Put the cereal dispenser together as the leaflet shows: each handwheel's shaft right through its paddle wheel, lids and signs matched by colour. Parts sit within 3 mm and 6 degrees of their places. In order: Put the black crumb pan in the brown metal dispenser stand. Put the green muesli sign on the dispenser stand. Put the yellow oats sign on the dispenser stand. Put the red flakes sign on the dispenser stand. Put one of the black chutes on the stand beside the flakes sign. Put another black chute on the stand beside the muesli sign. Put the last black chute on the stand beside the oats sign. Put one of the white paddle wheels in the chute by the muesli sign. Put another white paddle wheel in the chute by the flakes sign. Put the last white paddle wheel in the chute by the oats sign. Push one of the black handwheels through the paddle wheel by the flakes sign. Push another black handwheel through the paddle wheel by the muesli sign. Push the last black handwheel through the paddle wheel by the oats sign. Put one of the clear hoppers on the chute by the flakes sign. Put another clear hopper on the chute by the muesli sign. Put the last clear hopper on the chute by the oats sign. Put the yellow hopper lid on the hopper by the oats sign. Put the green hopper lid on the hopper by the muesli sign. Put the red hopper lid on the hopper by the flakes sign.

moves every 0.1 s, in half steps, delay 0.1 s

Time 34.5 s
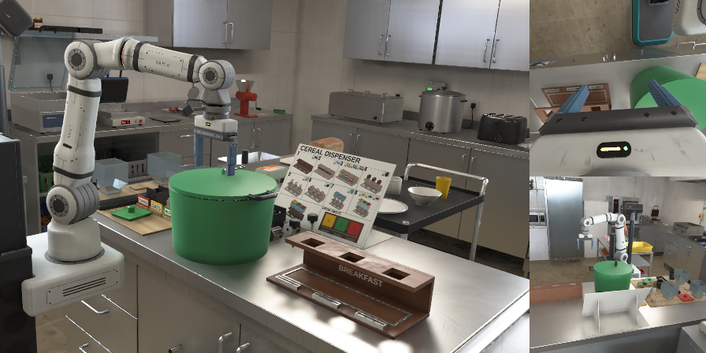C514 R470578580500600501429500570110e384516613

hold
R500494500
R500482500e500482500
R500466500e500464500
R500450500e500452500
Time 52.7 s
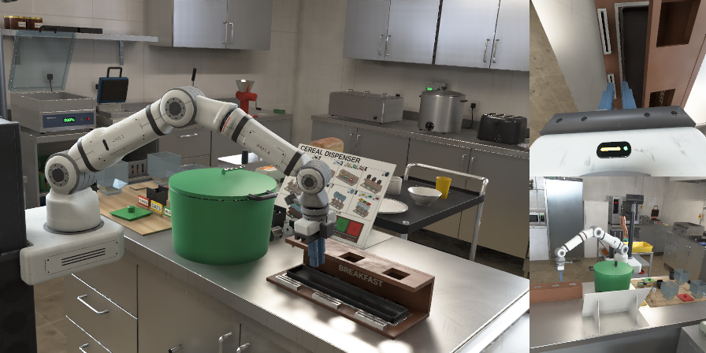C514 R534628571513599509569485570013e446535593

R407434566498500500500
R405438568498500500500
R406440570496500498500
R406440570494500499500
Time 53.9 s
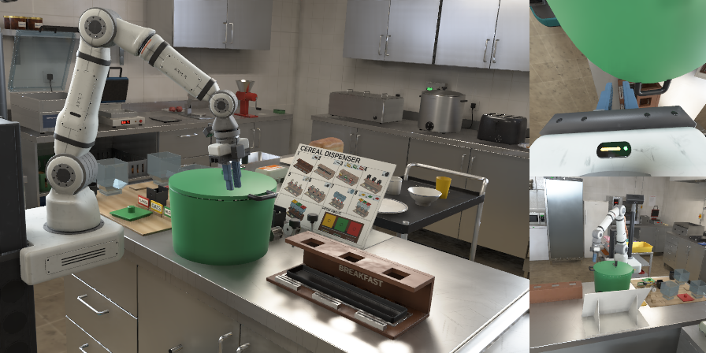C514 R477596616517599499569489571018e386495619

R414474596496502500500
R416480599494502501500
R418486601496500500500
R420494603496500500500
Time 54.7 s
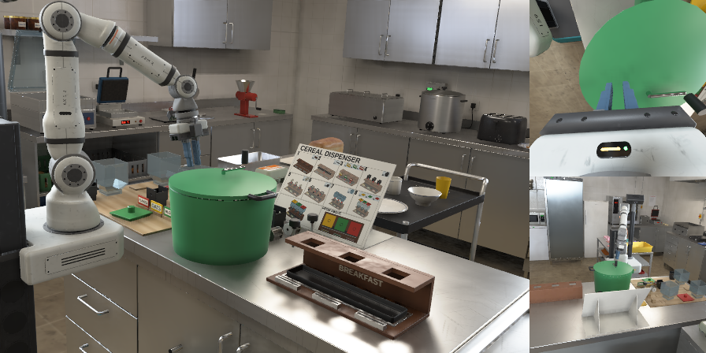C514 R448593651517598492570494571018e365493617

R460512570498500500500
R451520584498500500500
R442528599496500502500
R439538606
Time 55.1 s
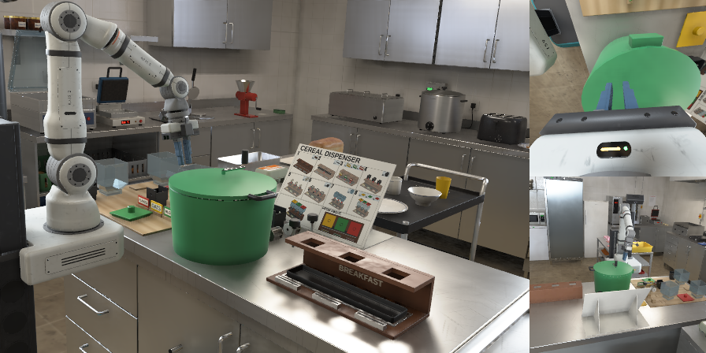C514 R438596667517598490570496571018e369493619

R441552607498500502500
R445564603498502500500
R454580594498502500500
R463594583498502502500
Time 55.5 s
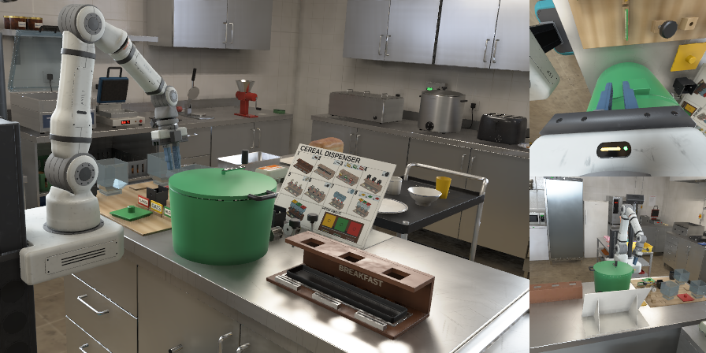C514 R428608687517598487571498571018e378494633

R474608572498500502500
R483612564
R486604553
R490588543500502502500
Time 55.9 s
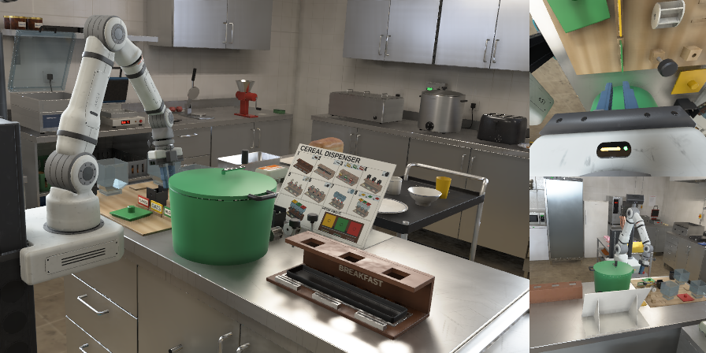C514 R423629700516598485571499571018e387501655

R494564527
R499544514
R502524504
R502512500
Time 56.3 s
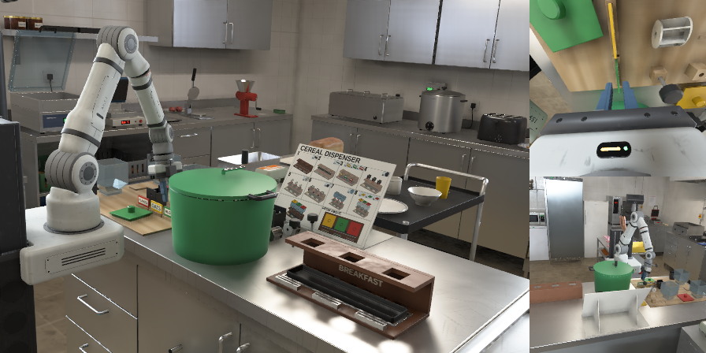C514 R423639703515598485571500570018e390506664

hold
hold
hold
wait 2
R504518496
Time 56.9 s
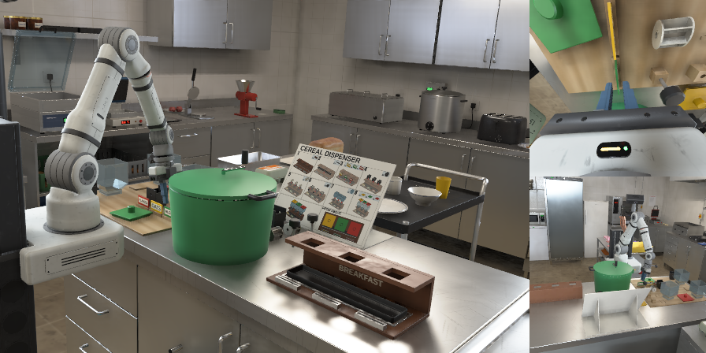C514 R423640703515598485571500570018e391507665

R505536492
R507546489
R505538494
R502522496
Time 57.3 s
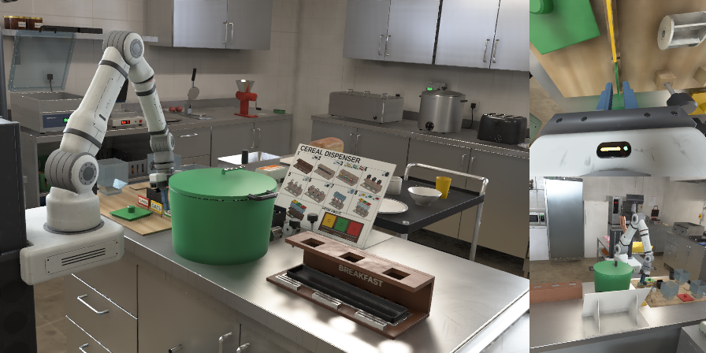C514 R424647702515598485571500570018e394510669

R500508498
hold
R500498500500500500482
hold
hold
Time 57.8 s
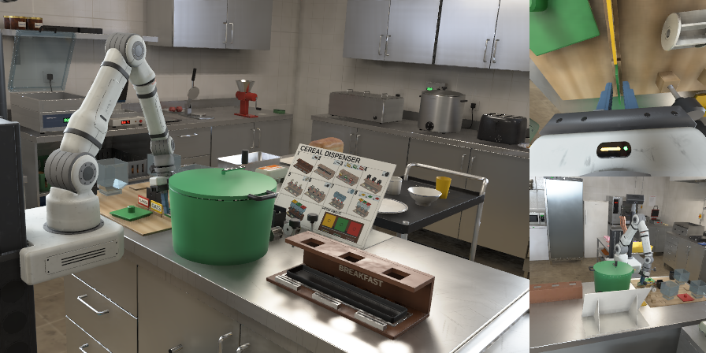C514 R424648702515598485571500570018e394511670

R500500500
hold
hold
hold
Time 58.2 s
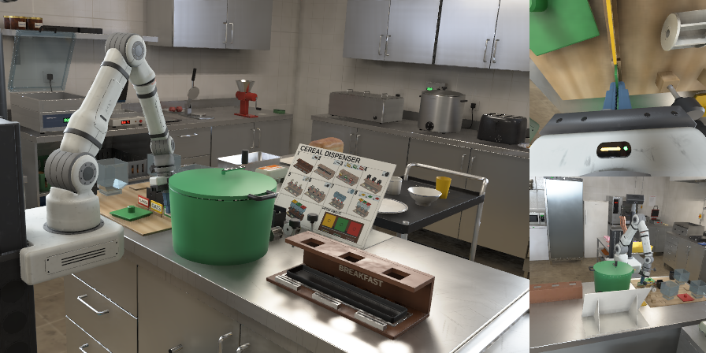C514 R424648702515598485571500570003e394511670

hold
R500474500
R500444498
R501410492
R501392484
R502380480
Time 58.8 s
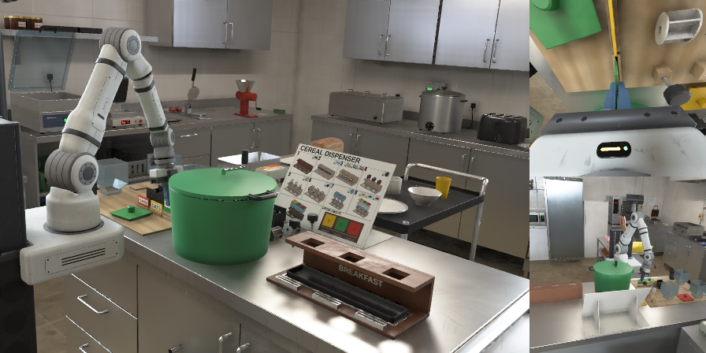C514 R424636701515598485571500570003e389503658

R502374478500500502500
R504374474
R509376467500498502500
R522384452
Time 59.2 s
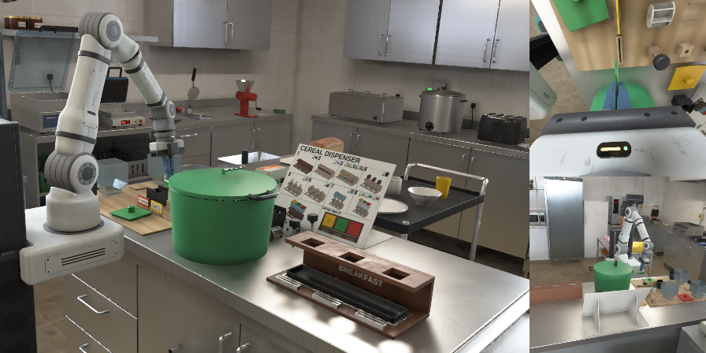C514 R425611696514598486571500570003e380496639

R537394437
R549412420
R559428411
R564442402
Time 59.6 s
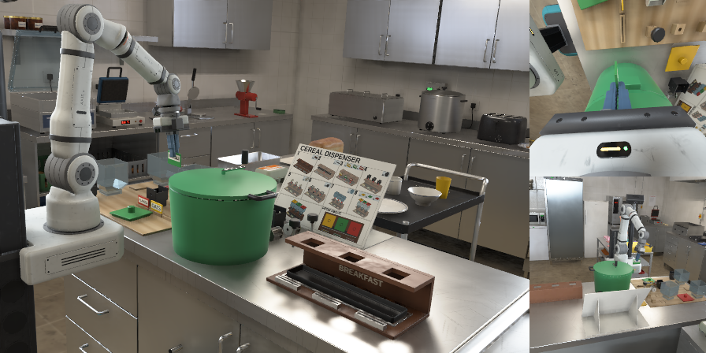C514 R431593685513598487570500571003e374493626

R570454398
R573466395496500498500
R577476393
R579482393
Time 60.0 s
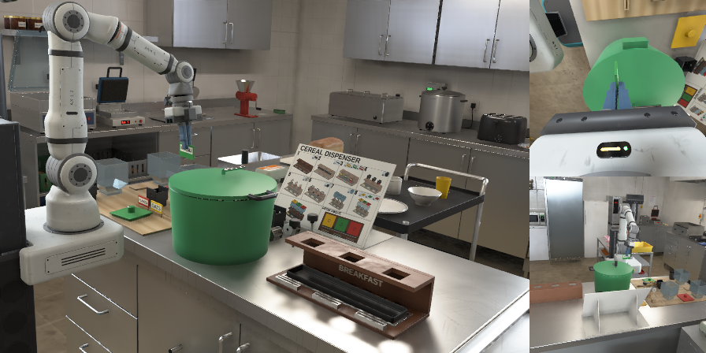C514 R445582662514598486570500571003e368493619

R579488393498500498500
R581496393
R583504395
R585512396496500498500
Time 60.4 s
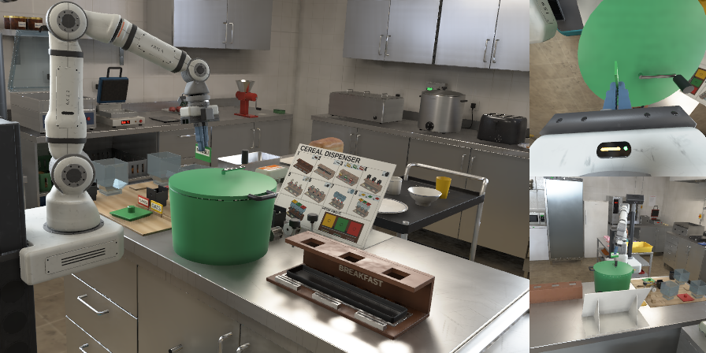C514 R461580641514598486570500571003e371493620

R586522398
R586530402
R586536404
R586542406
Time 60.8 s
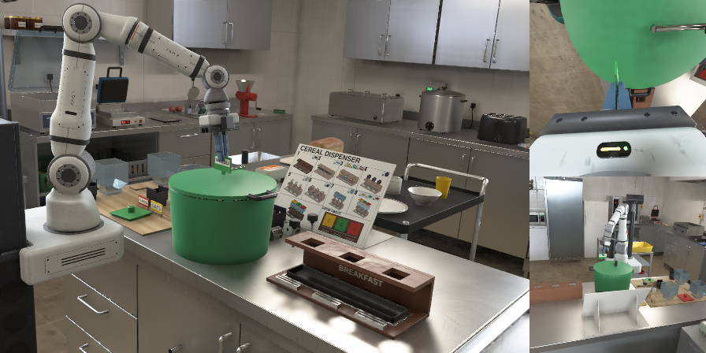C514 R477584622514598485570501571003e385494621

R587546408
R587554410
R587558414
R587564416
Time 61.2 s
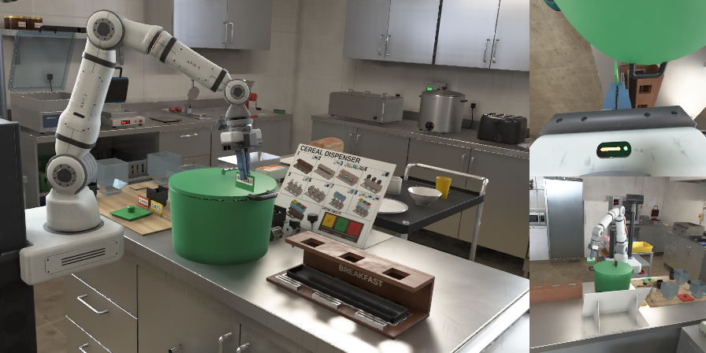C514 R494593604514598485570501571003e403499617

R585566418
R585568418
R586568420
R586570422
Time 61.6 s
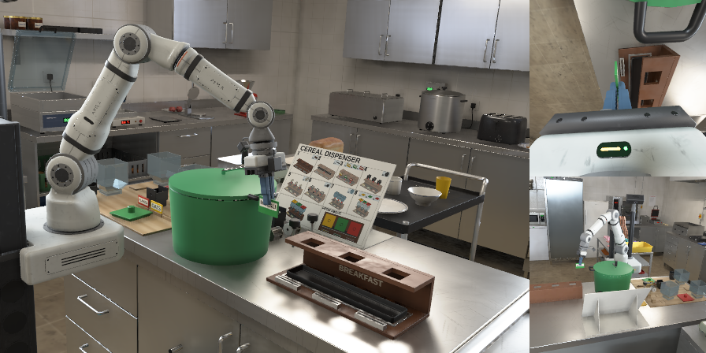C514 R511605588514598485570501571003e422509610

R586572422
R584576425
R584578427
R583584433
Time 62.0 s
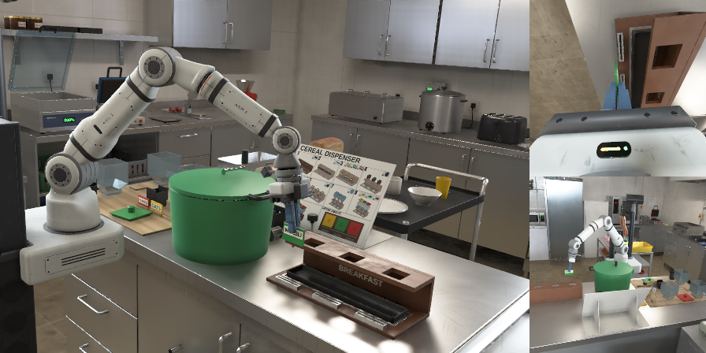C514 R525616575514598485570501571003e435520603

R579586441500500498500
R566582452
R553572461500500496500
R534556477
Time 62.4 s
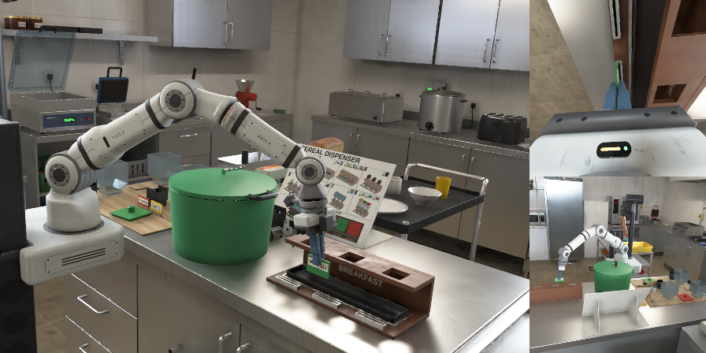C514 R542634562514598485570500571003e452543594

R519542488
R508524495
R502514498
hold
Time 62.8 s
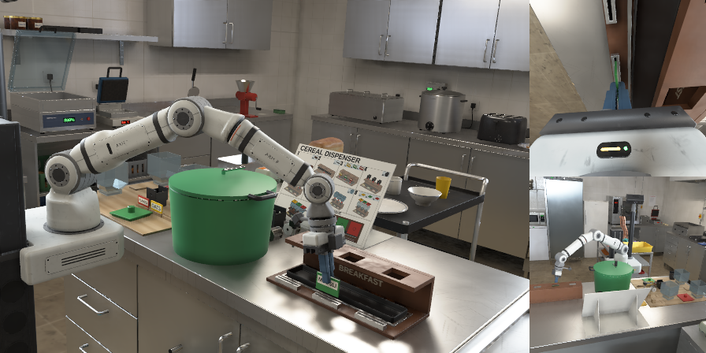C514 R545641559516598485570499571003e454548593

R500504500
hold
hold
hold
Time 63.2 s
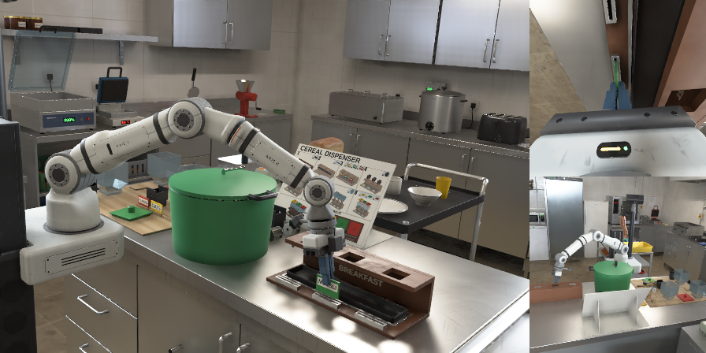C514 R545641559516598485570499571003e454548593

R498504500
R498508500
R498512498
R500514498
R500520500502500500500
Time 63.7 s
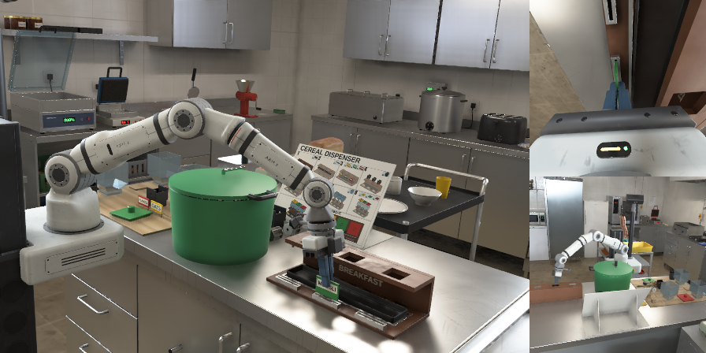C514 R545643559516598485570499571003e455549593

R500524500
R500518500
R500508500
hold
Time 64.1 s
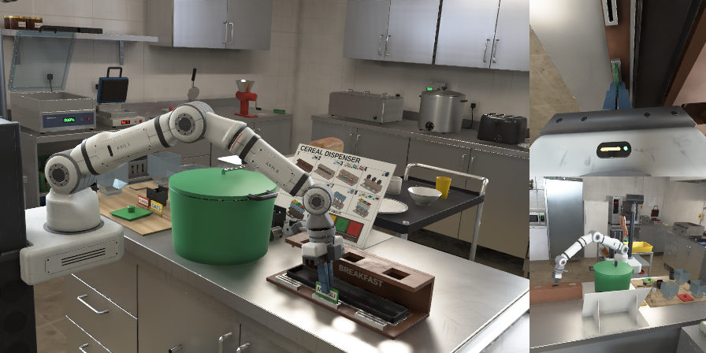C514 R545647559516598486570499571003e455551592

hold
hold
R500502500500500500514
R500502500500500500510
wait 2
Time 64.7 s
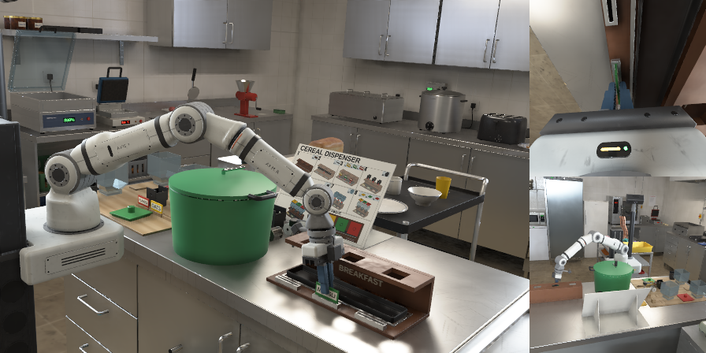C514 R545647559516598486570499571013e456551592

hold
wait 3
R496476504
R489454509
R474436522
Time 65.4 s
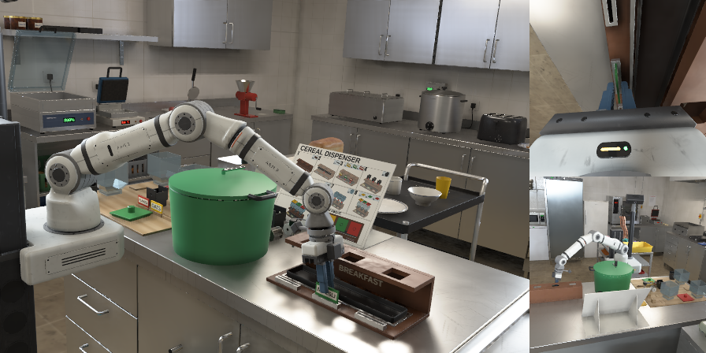C514 R544643560516598486570499571013e454548593

R455434536
R432426554
R413420568502500502500
R402416579
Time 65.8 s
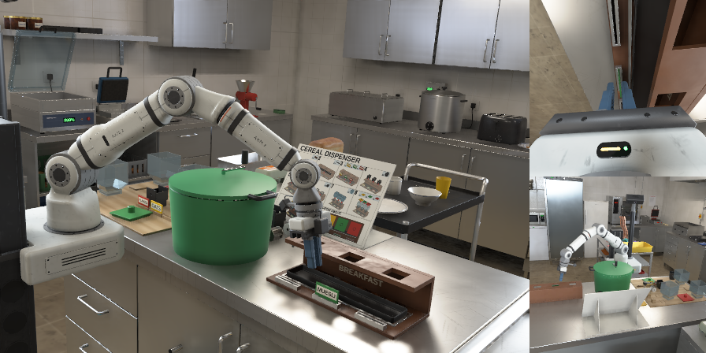C514 R532629570516598486570499571013e443529599

R398418579502500502500
R399420581502500502500
R399422583504500504500
R399426587
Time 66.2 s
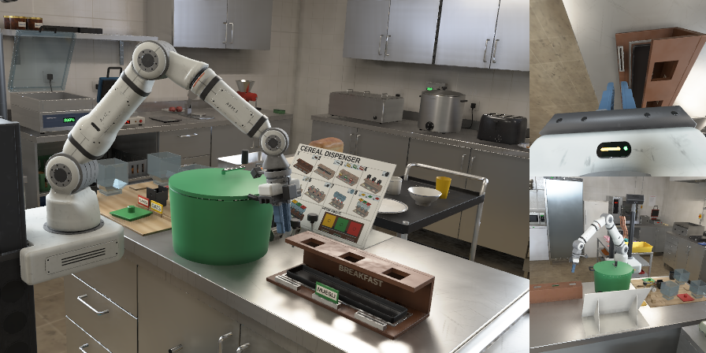C514 R512613586516598488570498571013e424510609

R399434591502500504505
R400440595502500504500
R402448597
R413460590502500504500
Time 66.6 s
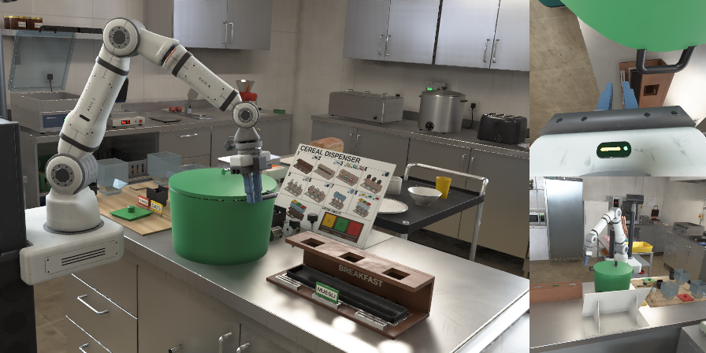C514 R492601604515598489570498571018e403499617

R427472581502500504500
R447482563
R458490552502500504500
R457492556
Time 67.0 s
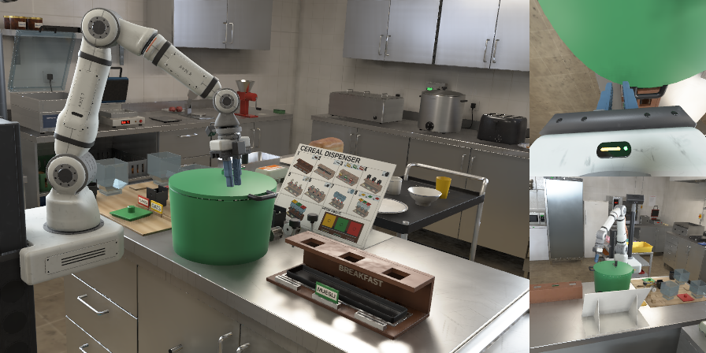C514 R480597618513599489570498571018e391496620

R446490571502500504500
R428488592
R415488608502500504500
R411490614504500504500
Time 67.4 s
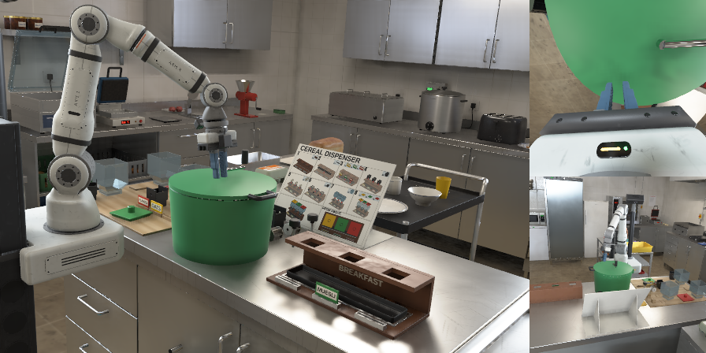C514 R467595635511599490570499571018e380494622

R417490609
R430494592
R444496575502500504500
R457498560
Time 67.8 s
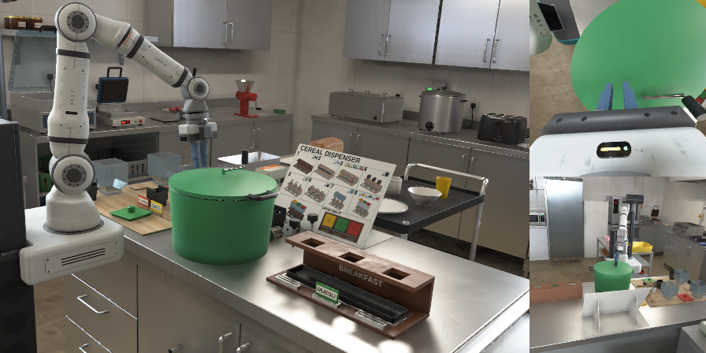C514 R452593653510599491570499571018e373493621

R462500553
R452508568504502502500
R435520590504502504500
R425536607504500506500
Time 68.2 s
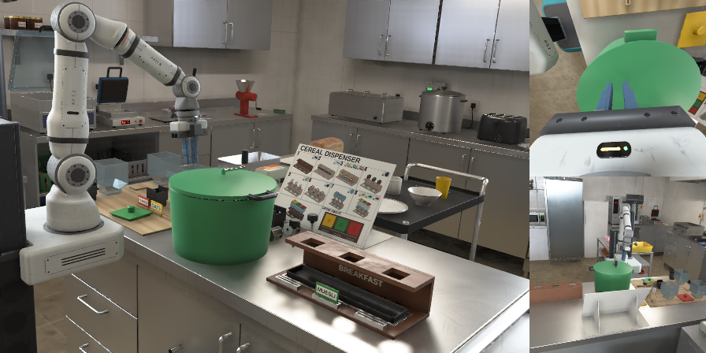C514 R442595667509599493571499570018e372493622

R421552613504500506500
R423568611504500506500
R427582607506500505500
R432592602506500505500
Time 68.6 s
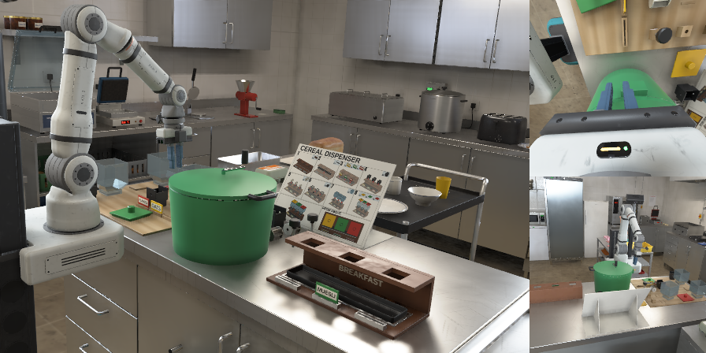C514 R427607689505600495571500570018e379495633

R436598600506500505500
R438600596506500505500
R441598589
R452586574506500503500
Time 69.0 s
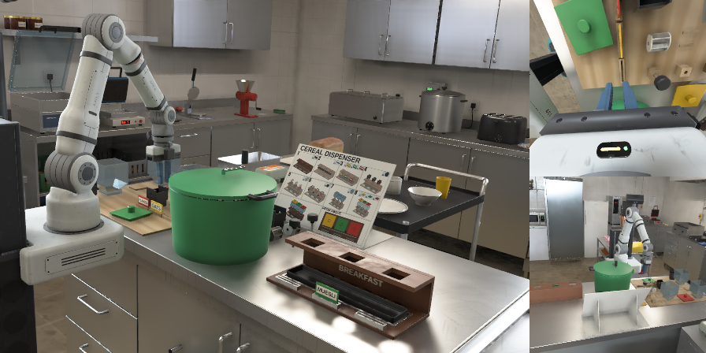C514 R415627708503600497571500570018e385500653

R463570559
R477550538504500504500
R486536523
R495522508
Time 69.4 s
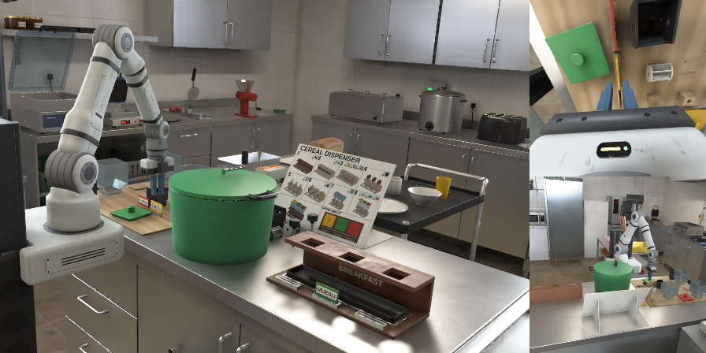C514 R410637716501600499571500570018e387505663

R498512502
R500506500
R500502500
hold
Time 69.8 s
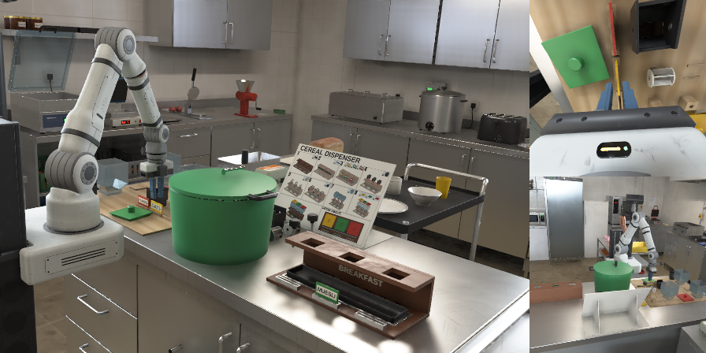C514 R409640717501600500571500570018e388507666

hold
hold
R500518500
R500536500498502502500
R500546500
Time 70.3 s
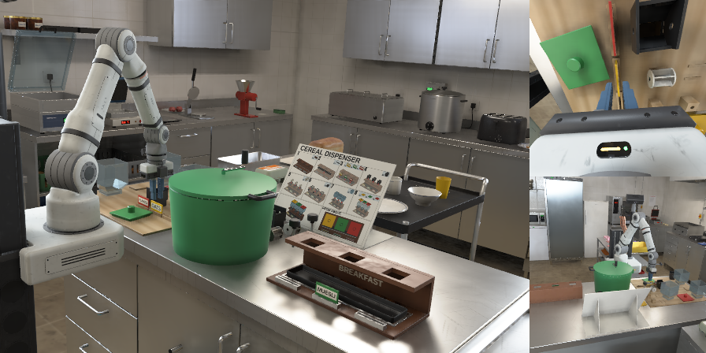C514 R409643717500600499572500570018e389509669

R500538500
R500522498
hold
R500500500
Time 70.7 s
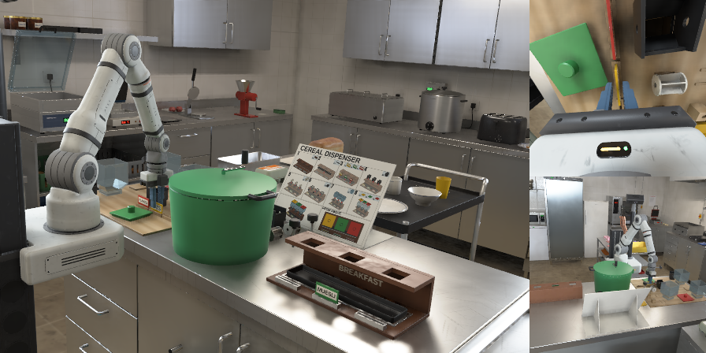C514 R410648717500600499572501570018e391511672

R500500500500500500482
hold
hold
hold
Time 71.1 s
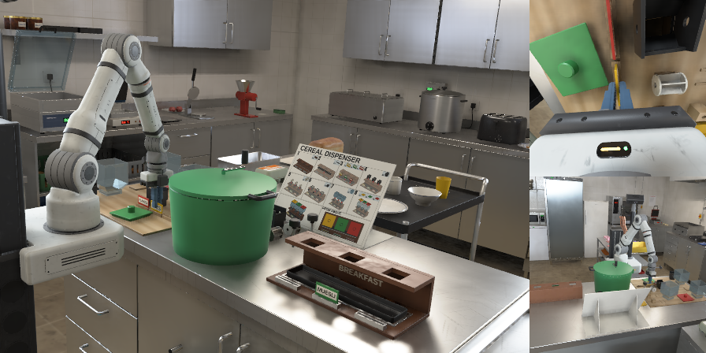C514 R410648717500600499572501570003e391511672

hold
hold
R500478500
R500454498
R505436486
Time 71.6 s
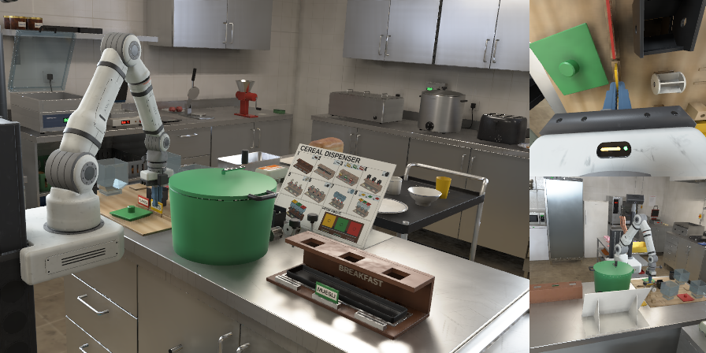C514 R410646717500600499572501570003e390511672

R511428467
R520410448
R525392436500498500500
R528382425
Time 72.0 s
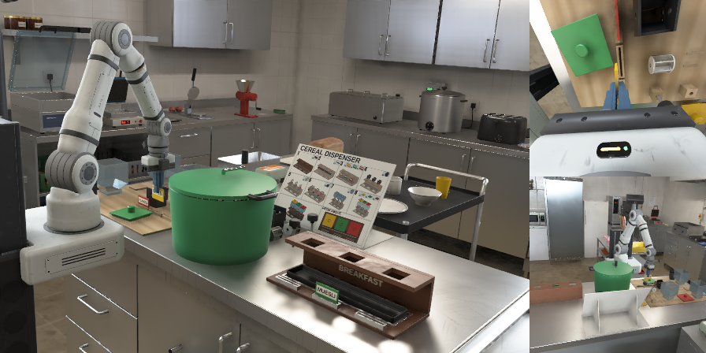C514 R413627708500600500571500570003e385500652

R529382421
R535386417
R541392412496500500500
R550400407
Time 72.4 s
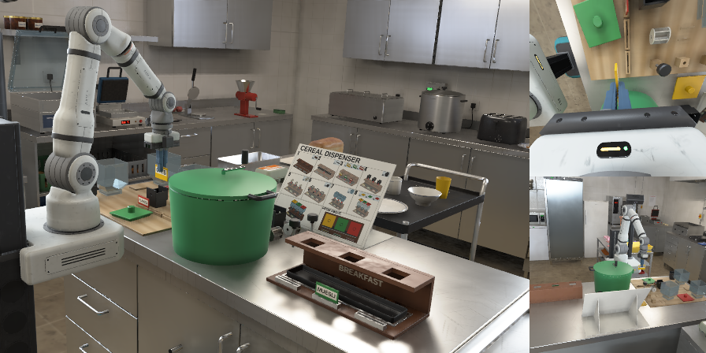C514 R419604691499600500571500570003e376494629

R556412403
R558432407
R553452415
R545470436
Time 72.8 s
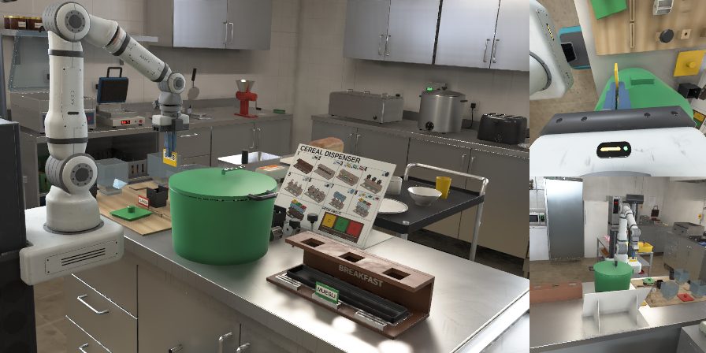C514 R428591675499600500571501571003e369493619

R538482449
R542486446500498498500
R552486431
R571486412
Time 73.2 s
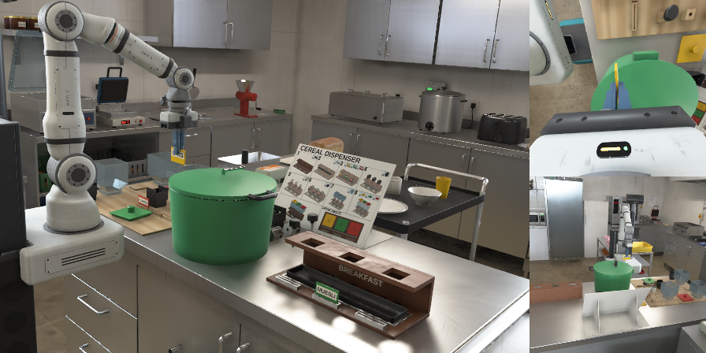C514 R438587662500600500570500571003e365493617

R586488398
R595492392
R595496390
R591500394
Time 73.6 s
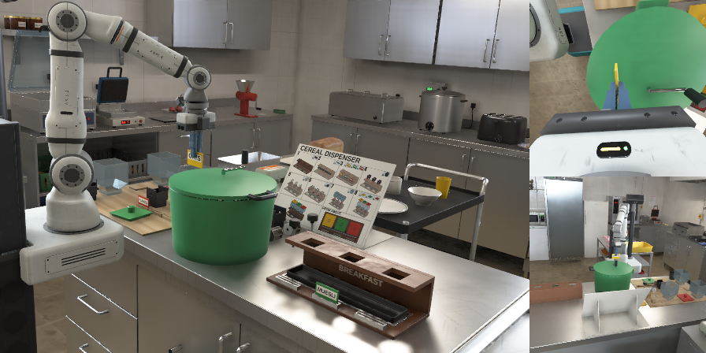C514 R453585644500600500570500571003e369493619

R586504404
R572506424
R557506441
R550506448
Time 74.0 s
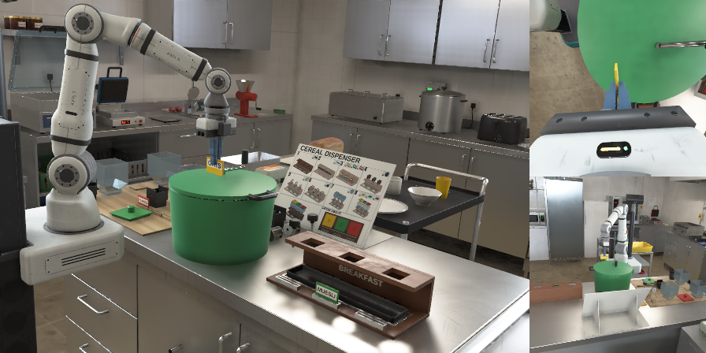C514 R470585625500600500570500571003e383494620

R554510445
R572520430
R589532414
R596548407
